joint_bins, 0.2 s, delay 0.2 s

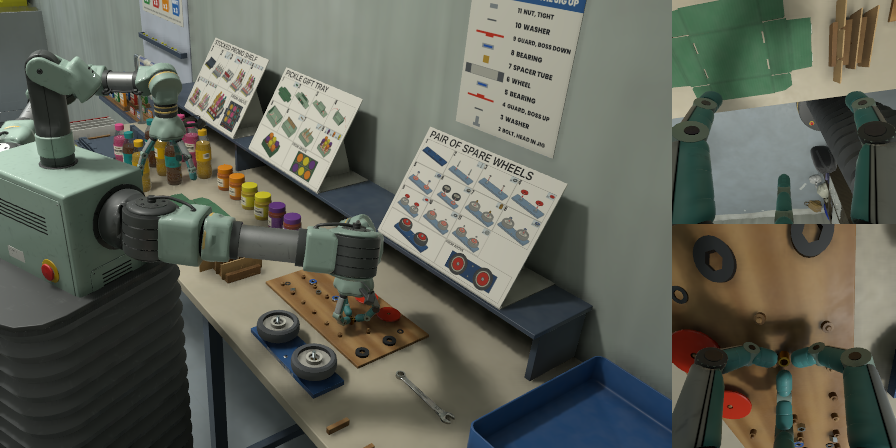R joints 84 63 -105 96 -119 83 76, 463 -407 11, 0 0 -100, -41 91 0, 18, tips 0 -17 132, 15 9 132, -15 9 132. L joints 108 40 -95 104 -113 114 -64, 479 192 250, 0 0 -100, 0 -100 0, 142, tips 0 82 147, 71 -41 147, -71 -41 147. Torso joints 410. Base. Camera -640 -1026 923, 76 46 -46, 54 -84 4

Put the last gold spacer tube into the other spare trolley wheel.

128 128 128 128 128 128 128 22 128 132 128 125 126 128 131 126 128 128 128 128 128 128 128 128 255 128 128 128 128 128 128 128 128 128 128 128 128 128
